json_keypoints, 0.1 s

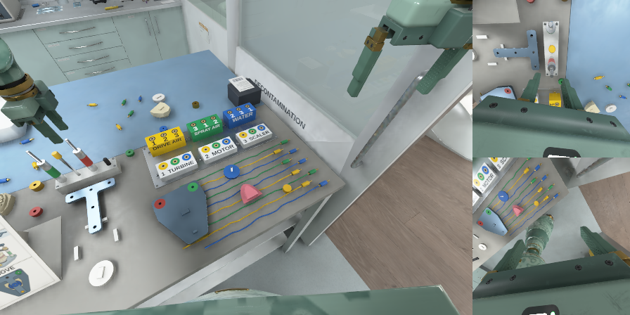R 386 -276 407, 0 0 -100, 0 -100 0, 110. L 528 446 209, 0 0 -100, 98 18 0, 42. Base. Head -4 51. Camera 107 -5 592, 62 -4 -78, -6 -100 0
{"right": {"points": [386.7, -276.2, 526.6, 386.4, -211.2, 406.6, 386.3, -341.2, 406.6]}, "left": {"points": [527.9, 445.9, 329.2, 558.2, 451.3, 209.2, 497.5, 440.1, 209.3]}, "base": [0.0, 0.0, 0.000], "head": [-0.064, 0.897]}

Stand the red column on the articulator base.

{"right": {"points": [386.8, -276.2, 526.5, 386.4, -211.3, 406.5, 386.4, -341.3, 406.6]}, "left": {"points": [529.2, 443.8, 307.7, 559.6, 450.2, 187.8, 498.9, 439.0, 187.7]}, "base": [-0.1, 0.0, 0.000]}
